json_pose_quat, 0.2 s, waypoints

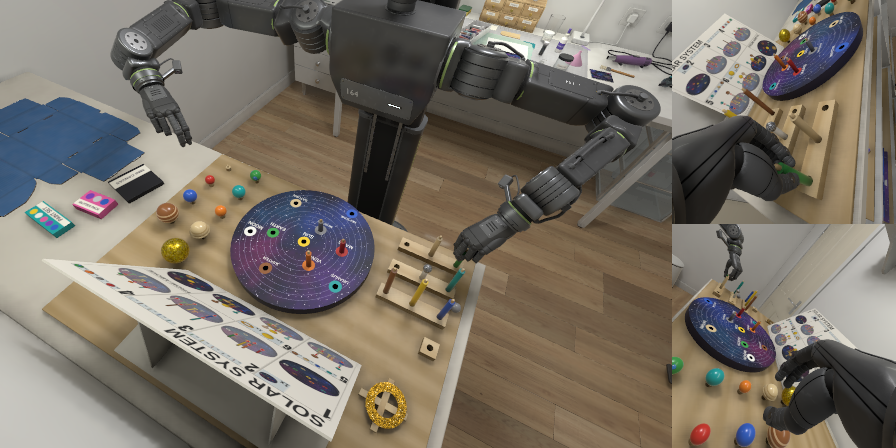R 453 -336 1012, 15 29 -95, 43 84 33, 30, tips 13 18 104, 20 60 105, 5 61 105, -8 34 55, -18 33 50. L 364 333 916, 2 -1 -100, -74 67 -2, 6, tips 12 -29 104, 17 -47 105, 4 -48 104, -8 -33 56, -18 -33 50. Base. Camera 847 221 1488, -57 -23 -79, -45 89 6
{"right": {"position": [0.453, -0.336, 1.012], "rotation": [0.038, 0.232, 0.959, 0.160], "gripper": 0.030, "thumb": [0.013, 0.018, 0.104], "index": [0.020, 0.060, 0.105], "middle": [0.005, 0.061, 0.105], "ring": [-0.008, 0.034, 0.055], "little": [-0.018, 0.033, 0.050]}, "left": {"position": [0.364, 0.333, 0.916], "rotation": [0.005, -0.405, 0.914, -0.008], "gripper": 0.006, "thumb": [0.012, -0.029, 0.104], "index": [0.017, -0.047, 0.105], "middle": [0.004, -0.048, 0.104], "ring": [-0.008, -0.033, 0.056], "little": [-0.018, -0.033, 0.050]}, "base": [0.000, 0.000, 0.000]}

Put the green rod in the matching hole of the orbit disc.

{"right": {"thumb": [0.013, 0.017, 0.105], "index": [0.021, 0.061, 0.106], "middle": [0.006, 0.061, 0.105], "ring": [-0.008, 0.034, 0.056], "little": [-0.018, 0.032, 0.051]}, "left": {"position": [0.364, 0.332, 0.941], "gripper": 0.000, "thumb": [0.011, -0.033, 0.103], "middle": [0.004, -0.044, 0.102]}}
